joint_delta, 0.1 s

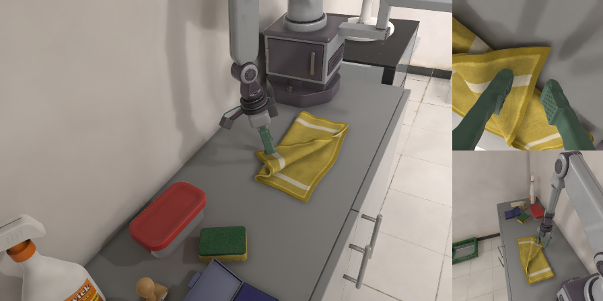R joints -2 57 114 32 18 26, 347 51 862, -13 16 -98, -82 -58 1, 33. Camera 959 387 1434, -61 -47 -64, -53 84 -11

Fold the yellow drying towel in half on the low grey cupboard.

R500501502504496495500
